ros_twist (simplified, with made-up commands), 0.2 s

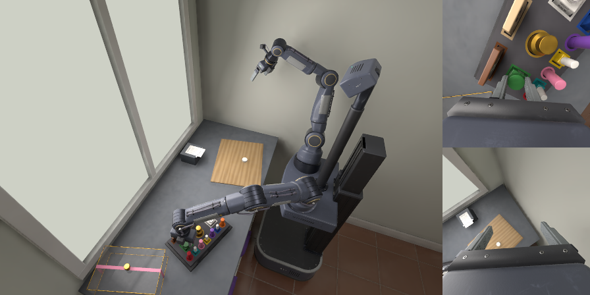R 463 -321 512, 41 -23 -88, -49 -87 0, 105. L 541 566 55, 0 0 -100, -100 -7 0, 36. Base. Camera 210 963 1169, 26 -67 -70, -93 -36 0

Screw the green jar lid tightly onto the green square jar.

right_twist: {linear: {x: 0.000, y: 0.000, z: 0.000}, angular: {x: 0.00, y: 0.00, z: 0.00}}
right_gripper: {position: 0.105}
left_twist: {linear: {x: 0.000, y: 0.000, z: 0.000}, angular: {x: 0.00, y: -0.01, z: -0.39}}
left_gripper: {position: 0.031}
cmd_vel: {linear: {x: 0.000, y: 0.000}, angular: {z: 0.00}}
